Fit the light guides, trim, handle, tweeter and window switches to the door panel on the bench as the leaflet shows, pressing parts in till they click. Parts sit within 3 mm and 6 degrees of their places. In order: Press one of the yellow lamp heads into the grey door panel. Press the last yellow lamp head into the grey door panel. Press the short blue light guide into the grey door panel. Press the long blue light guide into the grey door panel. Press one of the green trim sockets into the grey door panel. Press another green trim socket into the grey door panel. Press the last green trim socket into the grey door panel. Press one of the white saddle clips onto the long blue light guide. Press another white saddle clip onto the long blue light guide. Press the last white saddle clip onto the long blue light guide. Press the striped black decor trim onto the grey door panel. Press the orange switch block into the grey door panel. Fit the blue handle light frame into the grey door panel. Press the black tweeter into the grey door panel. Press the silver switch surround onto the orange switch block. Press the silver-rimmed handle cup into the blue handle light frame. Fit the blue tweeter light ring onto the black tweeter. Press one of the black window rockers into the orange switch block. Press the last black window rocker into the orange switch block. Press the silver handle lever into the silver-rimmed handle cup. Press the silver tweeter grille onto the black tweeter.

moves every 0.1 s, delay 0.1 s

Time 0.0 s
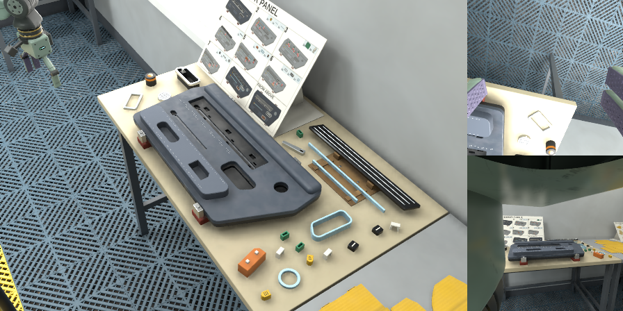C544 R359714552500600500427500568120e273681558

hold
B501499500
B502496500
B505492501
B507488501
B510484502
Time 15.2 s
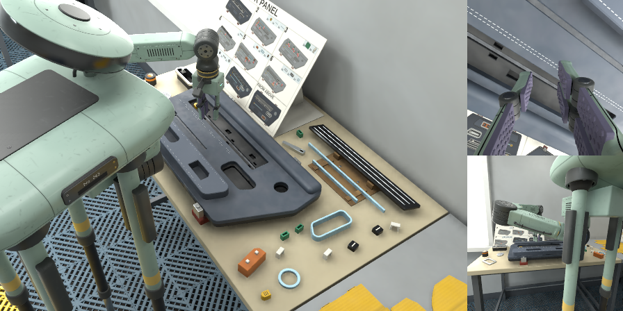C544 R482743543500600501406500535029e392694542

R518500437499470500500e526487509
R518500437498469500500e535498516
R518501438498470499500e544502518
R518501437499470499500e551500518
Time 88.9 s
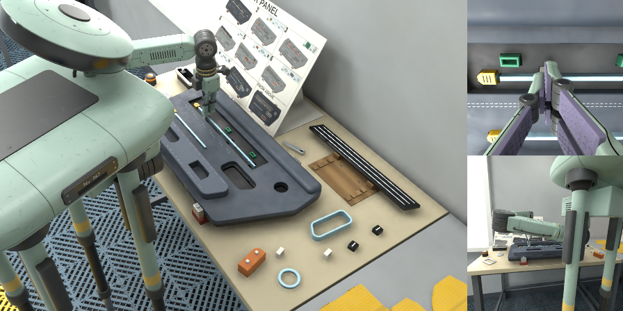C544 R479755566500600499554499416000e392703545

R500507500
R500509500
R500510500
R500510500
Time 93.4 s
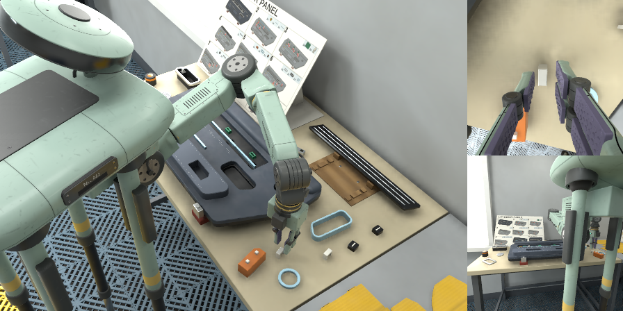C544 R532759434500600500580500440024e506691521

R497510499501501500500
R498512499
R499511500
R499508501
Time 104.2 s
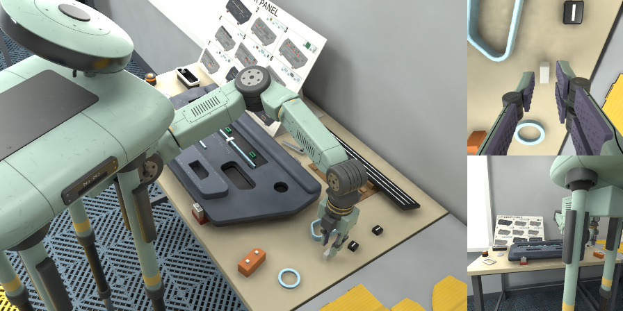C544 R562760433500600500571500430024e514693509

R501511501
R500511501
R500509500
R500506500500500500476
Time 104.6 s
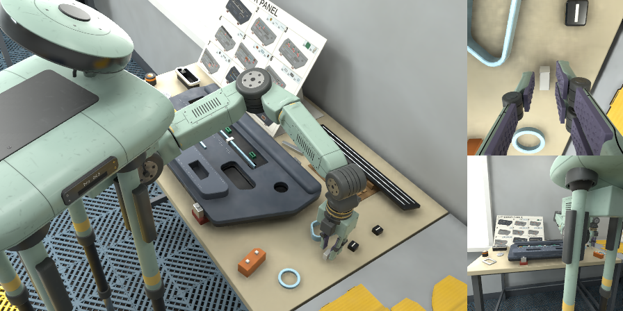C544 R562764433500600500571500430024e515695509

R500503500
hold
hold
hold
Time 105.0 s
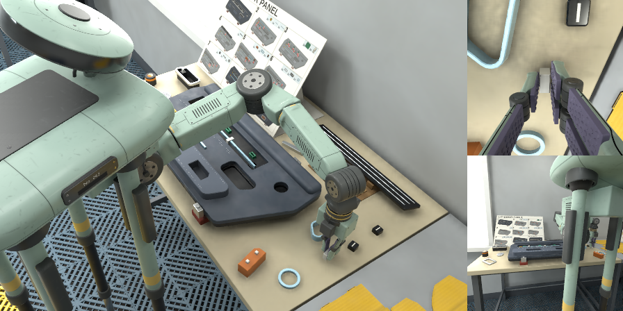C544 R563765433500600500571500430012e515696509

hold
hold
hold
R500499500
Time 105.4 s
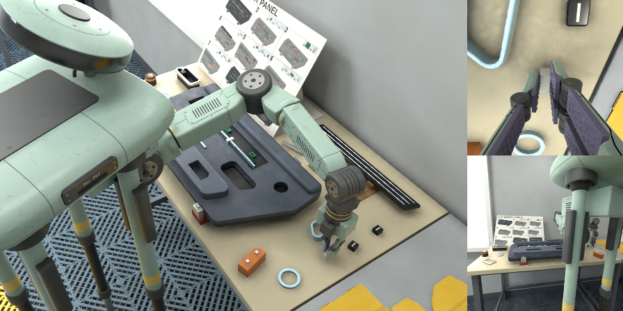C544 R563765433500600500571500430011e515696509

R500492500
R499483502
R495471508500501500500
R490461517
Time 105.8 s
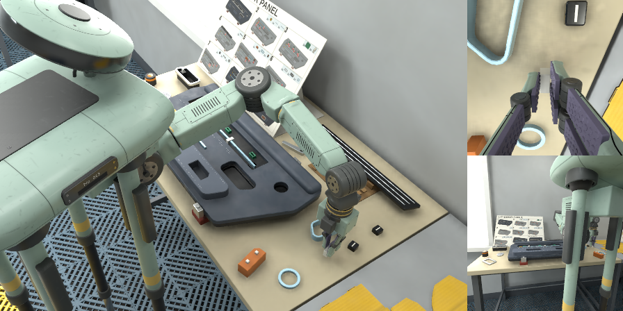C544 R562760433500600500571500429011e514694509

R483462528500502500500e478484526
R476470539500504500500e471489535
R471484548500504501500e465495542
R468494553500504501500
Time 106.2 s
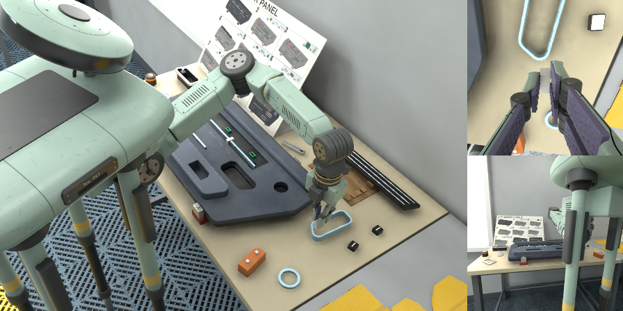C544 R554746447501600499568499427011e505688520

R466499556501505501500
R466501555501505501500
R466501556501505501500
R466501556500504502500e446512535
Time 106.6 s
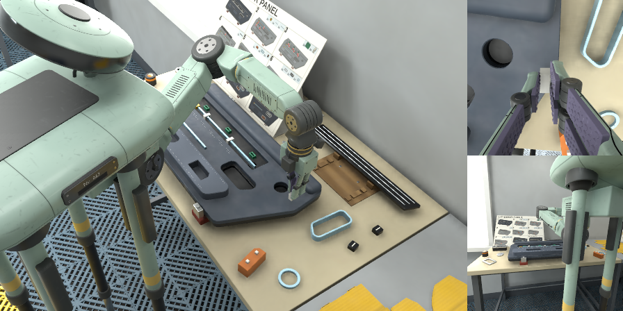C544 R540745470501600500563499422011e485688539

R466501555500504502500e444514531
R466501555500504501500e442517527
R468500553501505501500
R470501549501504501500
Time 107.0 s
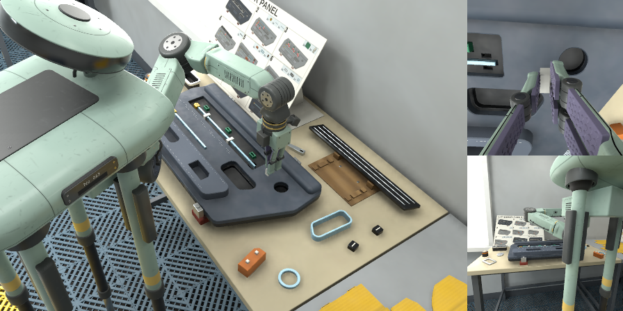C544 R525745493501600499558499418011e461693552

R476503538501503501500
R483505529500502500500
R491512516500502500500
R496518507
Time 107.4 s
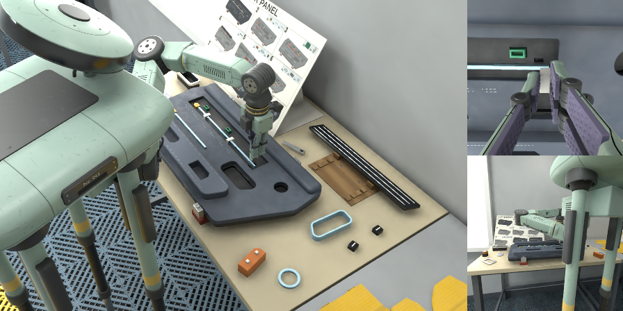C544 R516747508501600499555499416011e441699557

R499517502
R499513501
R500507500
hold
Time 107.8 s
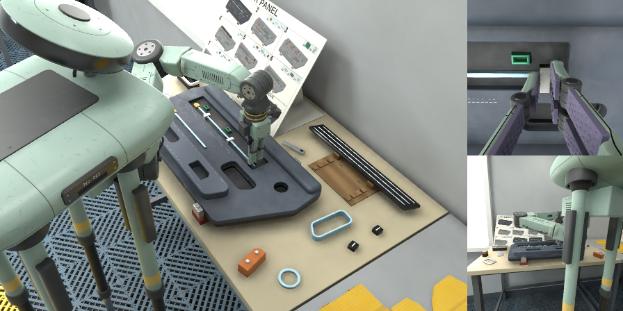C544 R515753509500600500554500416011e439702558

hold
hold
R499502500
R499504500
R500506500
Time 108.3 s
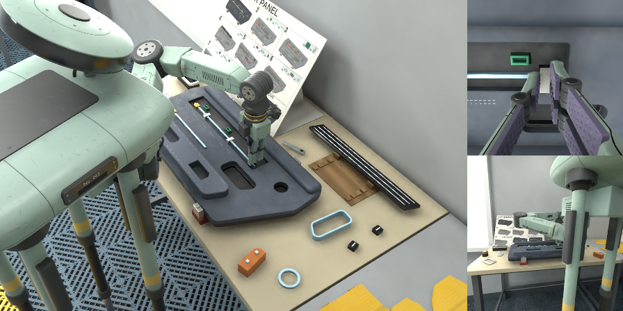C544 R515754509500600500554500416011e439703558

R500506500
R500506500
R500505500
R500505500
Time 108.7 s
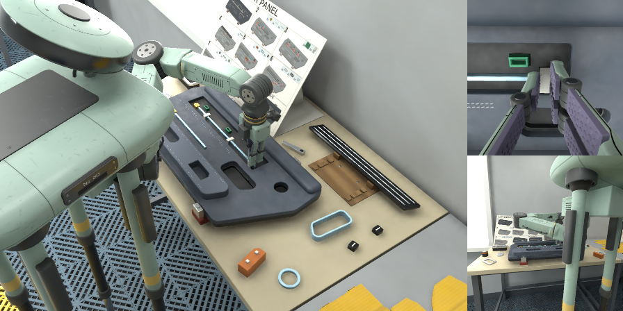C544 R515756509500600500554500416011e439704558

R500502500500500501510
R500500500500500501506
hold
hold
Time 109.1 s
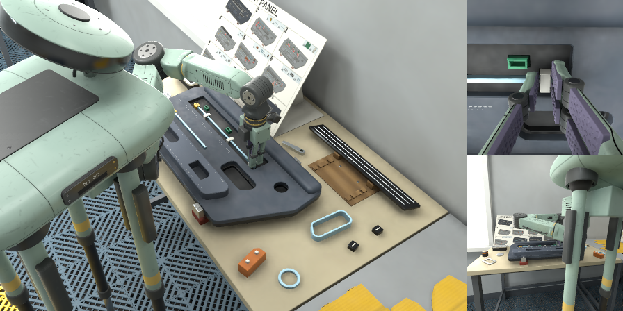C544 R515757509499600500554500416018e440704558

R500499500
R500497500
R500495500
R500495500
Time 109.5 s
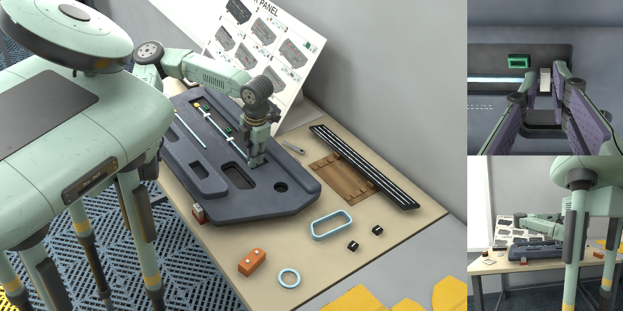C544 R515756509499600500554500416017e440704558

hold
hold
R500500500500500500483
hold
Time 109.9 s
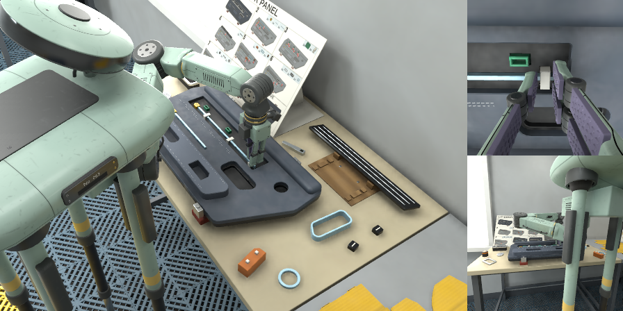C544 R515755509499600500554500416017e440703558

hold
hold
hold
hold
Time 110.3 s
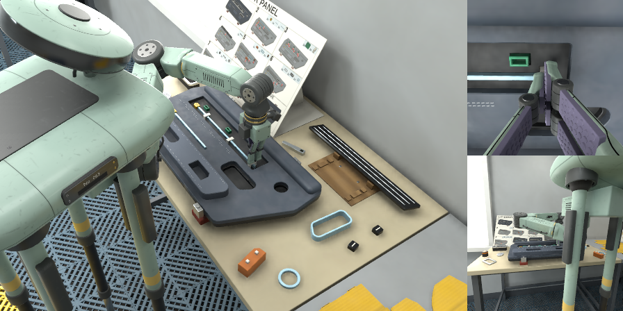C544 R515755509499600500554500416000e440703558

R500501500
R500504500
R500507500
R500509500
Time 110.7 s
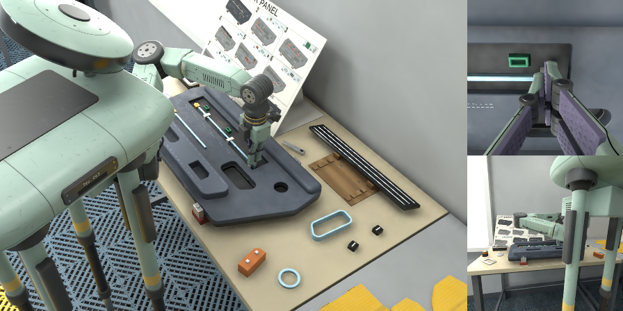C544 R515756509499600500554500416000e440703558

R500510500
R500510500
R500509500
R500505500e500505501
R500501500e500504501
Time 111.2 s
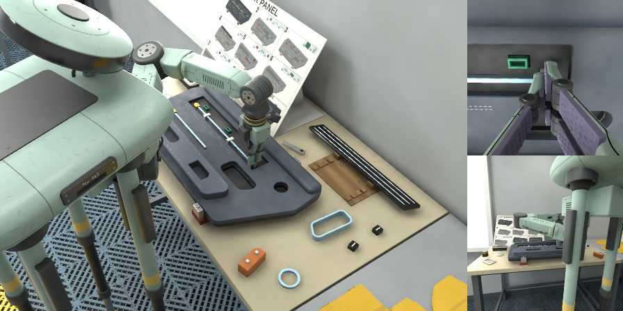C544 R515757509500600500554500416000e440704558

R500500500
hold
hold
R500492500
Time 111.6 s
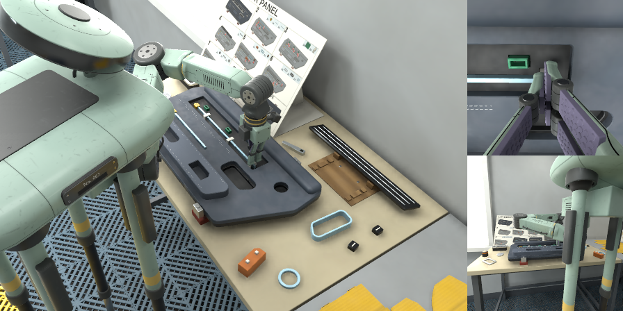C544 R515757509499600500554500416000e440705558

R502483500500502500540
R510473501500506500540
R519468501500510500540
R533475501500517500540
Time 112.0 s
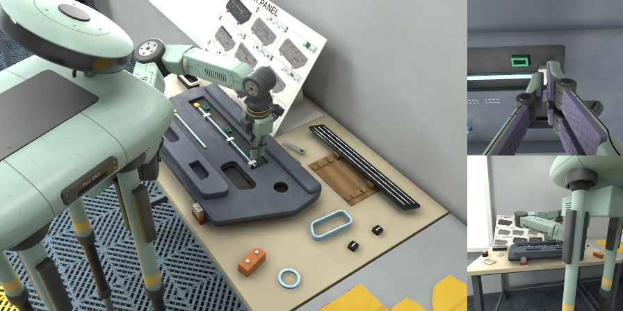C544 R518748509500600500549500413007e441702557

R545486501500525500540e539485491
R556496502500530500540e546488488
R562499502501533499534
R565501502500535499500
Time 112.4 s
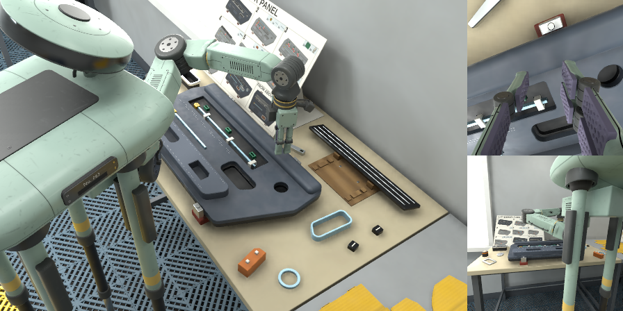C544 R538743510499600499514500401042e457696554

R566501503500536499500
R565502503501536499500
R564504502501536498500
R564511502500535498500
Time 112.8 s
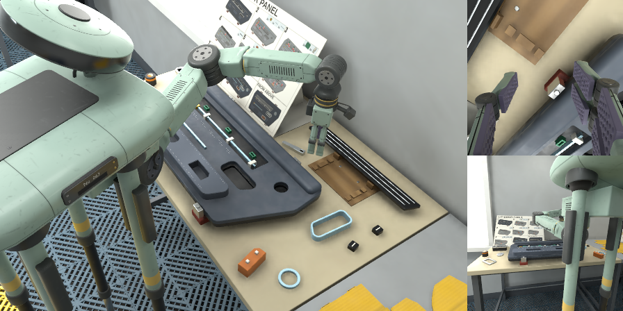C544 R566743511499600500462499408062e481699545

R562519503501534499500
R556526503501530499500
R546529502501525498500
R533525502501518498500
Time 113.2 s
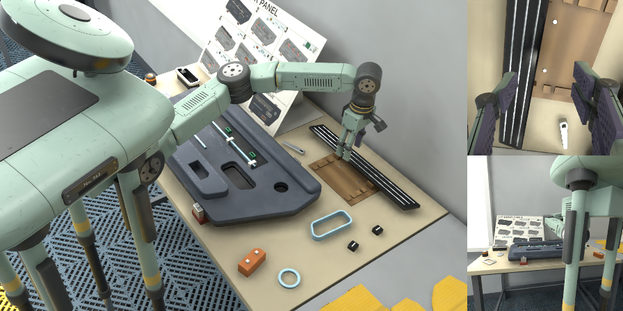C544 R590751512498600499425498434062e502704531

R520517501501511498500
R509508501501505498500
R503503501
hold
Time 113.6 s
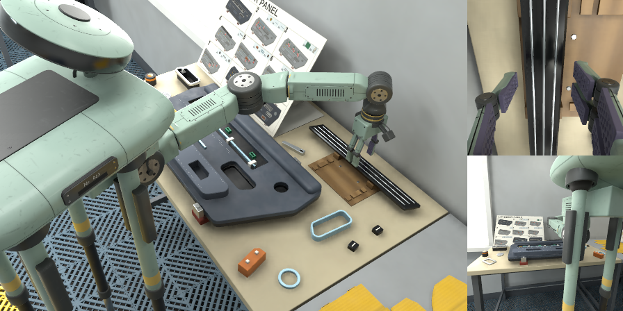C544 R598757513500600500416500446062e509708523

hold
R501505500
R501509500
R501512500
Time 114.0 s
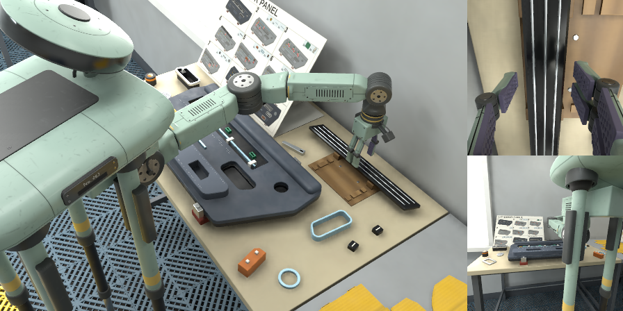C544 R598758513500600500416500446062e509708524

R500512500
R500510500
R500506500500500500477
hold
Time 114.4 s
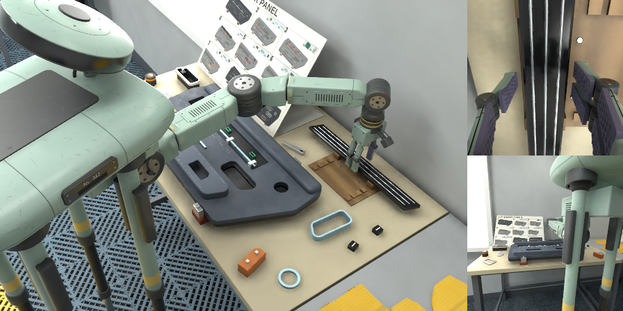C544 R598763513500600500416500446062e509710524

R500501500
hold
hold
hold
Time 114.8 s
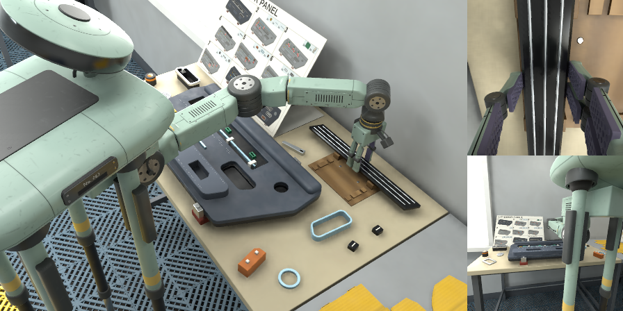C544 R598763513500600500416500446050e509711524

hold
hold
R500499500
R500493500
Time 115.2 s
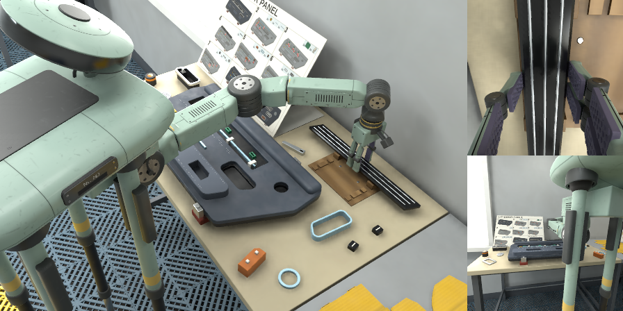C544 R598763513500600500416500446049e509711524

R500483500
R499469499
R496458498
R487455495
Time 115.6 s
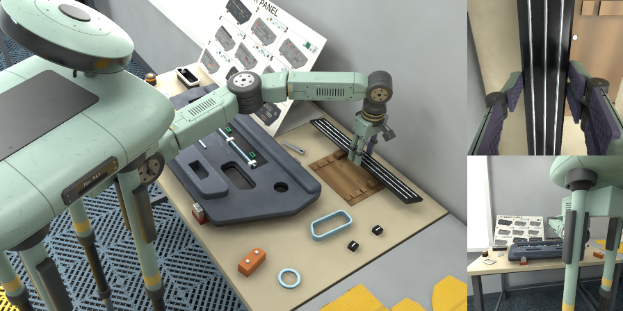C544 R598754513500600500416500446049e509707523

R477459491
R464471489
R453484488
R444493491e458487535
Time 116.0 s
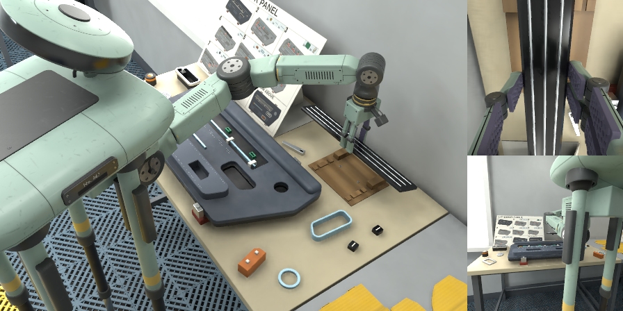C544 R586739509501600501416501446049e502699529

R439497495e453487534
R438500501
R438501507
R438500514
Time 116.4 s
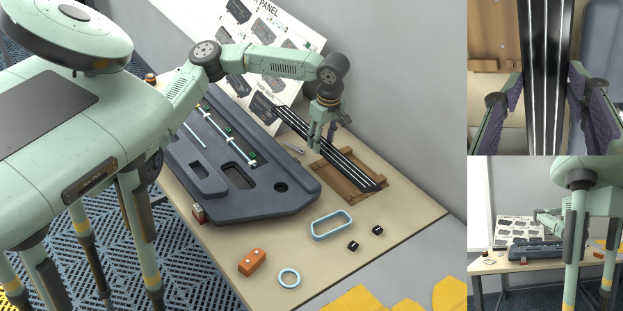C544 R561738507501600501416502446049e482694543

R440500519
R443500523
R445500527
R446500532e436493508
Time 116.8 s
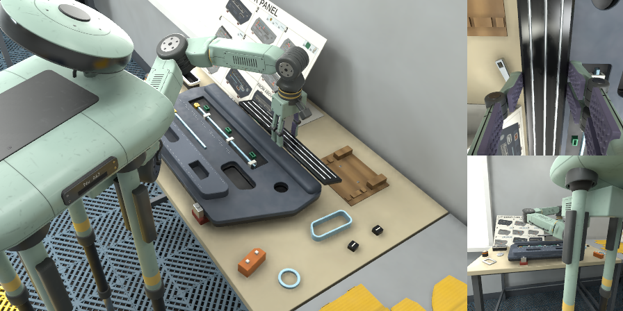C544 R536738515501600501416501446049e459695553

R448500535e435492503
R451500537
R452500540e441502496
R455500541e443497491
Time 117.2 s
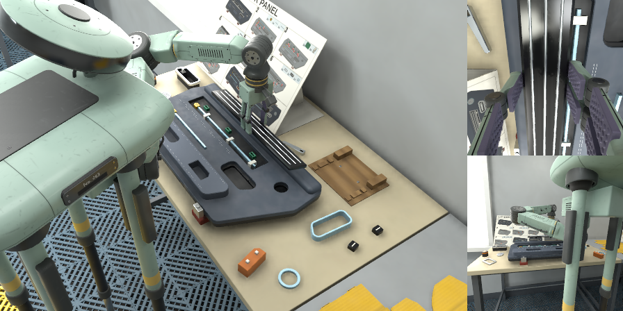C544 R514738530501600500416501446049e432695556

R460501537e452500490
R469507530e465507493
R478515523
R488523514
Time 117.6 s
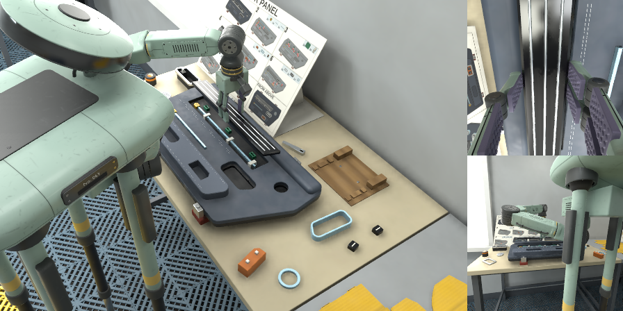C544 R498740545500600500416500446049e411696552

R495526506
R498522502
R500514500
R500506500
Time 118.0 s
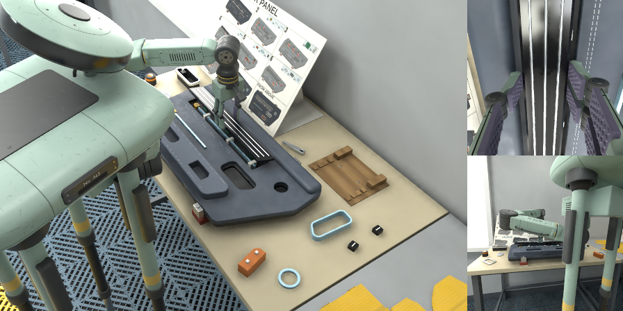C544 R496750547500600500416500446049e407702552

hold
hold
hold
R500502500
R500504501
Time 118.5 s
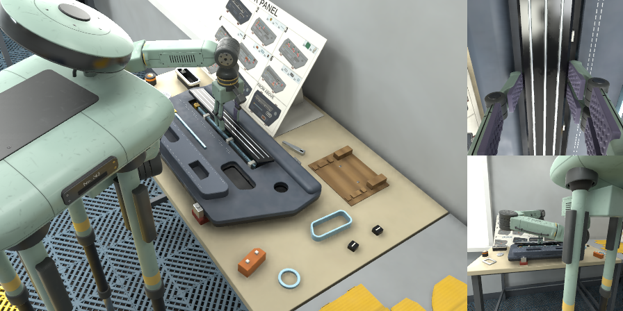C544 R496751547500600500416500446049e407703552

R500505501
R500506500
R500507500
R500508500
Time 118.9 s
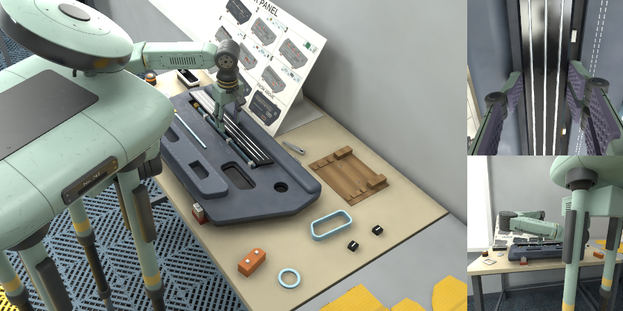C544 R496753547500600500416500446049e406704552

R500509500
R500509500
R500511500
R500514500
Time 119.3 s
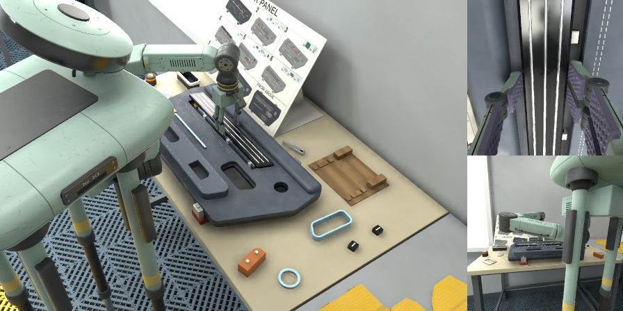C544 R496756547500600500416500446049e406705552

R500514500
R500513500
R500505500
R500498500
